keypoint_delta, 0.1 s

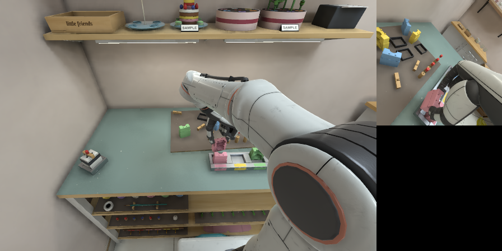R 140 500 480, -2 99 -10, 97 4 24, 30, tips 21 32 176, 22 101 178, 9 64 89, -14 60 80, -31 60 72. Base. Camera 621, 0 66 75, 100 0 0

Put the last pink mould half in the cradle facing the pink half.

R503511494512500501485498483t501518496i502483496m500500500r500500500l501500500 B500500500
